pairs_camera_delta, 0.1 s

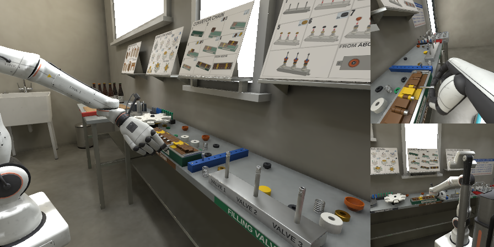R -84 105 832, 61 62 49, 47 22 -86, 0, tips 24 51 154, 26 79 156, 9 64 89, -14 61 79, -31 59 72. Base. Camera 364, 1 -97 -25

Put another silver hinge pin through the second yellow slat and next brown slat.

position x=+5 y=+6 z=+6 rotation rx=+0.6 ry=+0.9 rz=+0.0 grip=+1 thumb thumb_x=+1 thumb_y=+7 thumb_z=-3 index index_x=+1 index_y=-6 index_z=-3 middle middle_x=+0 middle_y=+0 middle_z=+0 ring ring_x=+0 ring_y=+0 ring_z=+0 little little_x=+1 little_y=+0 little_z=+0 | base forward=+0 left=+0 turn_left=+0.0
